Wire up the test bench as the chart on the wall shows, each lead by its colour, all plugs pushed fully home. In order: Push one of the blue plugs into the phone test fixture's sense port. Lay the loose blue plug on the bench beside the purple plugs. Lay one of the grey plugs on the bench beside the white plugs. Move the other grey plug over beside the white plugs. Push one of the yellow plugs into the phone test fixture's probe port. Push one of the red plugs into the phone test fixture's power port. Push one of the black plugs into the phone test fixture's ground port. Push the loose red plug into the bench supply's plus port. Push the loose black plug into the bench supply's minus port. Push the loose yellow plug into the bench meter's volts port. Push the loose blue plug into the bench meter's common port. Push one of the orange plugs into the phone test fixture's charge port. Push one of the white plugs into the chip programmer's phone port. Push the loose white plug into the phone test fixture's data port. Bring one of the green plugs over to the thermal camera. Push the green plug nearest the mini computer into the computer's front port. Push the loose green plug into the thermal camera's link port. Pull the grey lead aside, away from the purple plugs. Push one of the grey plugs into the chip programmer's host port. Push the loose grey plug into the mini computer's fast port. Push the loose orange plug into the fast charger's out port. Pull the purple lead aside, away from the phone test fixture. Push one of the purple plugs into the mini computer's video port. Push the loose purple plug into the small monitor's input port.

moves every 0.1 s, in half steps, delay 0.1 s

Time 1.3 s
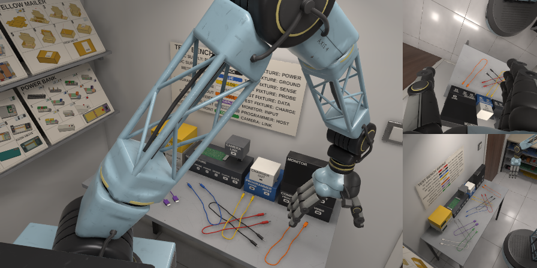C531 R591662408500600500401500514152t500408676i530590678m500590678r470590678e526511359

hold
Ri500503499r500503499
Ri500513494r500513494
Ri500520490r500520490
Ri500528482r500528482
Ri500522485r500522485
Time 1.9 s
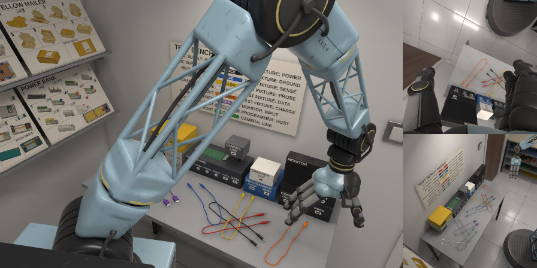C531 R591662408500600500401500514152t500408676i530609669m500590678r470609669e526511359

Ri500515489r500515489
Ri500507494r500507494
hold
hold
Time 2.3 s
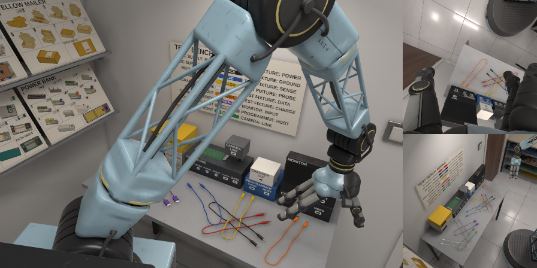C531 R591662408500600500401500514152t500407676i530622660m500590678r470622660e526511359

R500506500t500504500m500497500
R500516500t500507500m500493500
R500516500t500510500m500490500
R500508500t500511500m500490500
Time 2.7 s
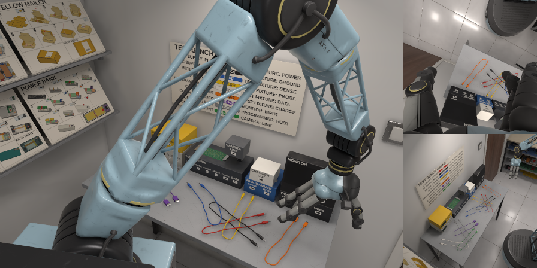C531 R591665408499600500401500514142t500416676i530621660m500581679r470621660e527512359

Rt500510499m500490499
Rt500508499m500490499
Rt500506499m500489499
Rt500506500m500489500
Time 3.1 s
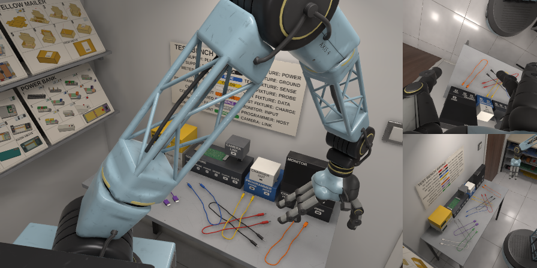C531 R591665408500600500401500514122t500425676i530621660m500570678r470621660e527512360

Rt500507500m500489500 B503500500
Rt500508500m500489500 B514500500
Rt500508500m500489500 B531500500
R500502506t500509500m500489500 B545500500
